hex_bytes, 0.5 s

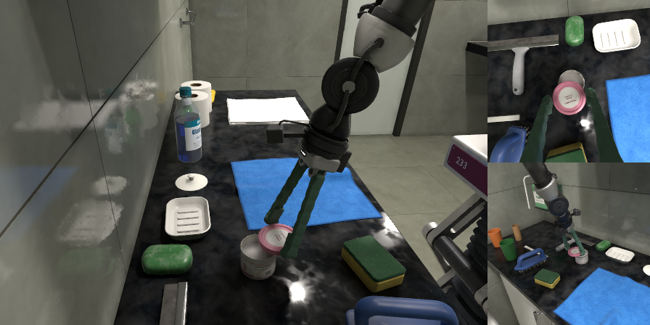R 68 379 439, -32 95 -9, -24 1 97, 69. Camera 461, 1 49 87, 100 -2 0

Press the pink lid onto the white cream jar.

92A8838EA800800800610
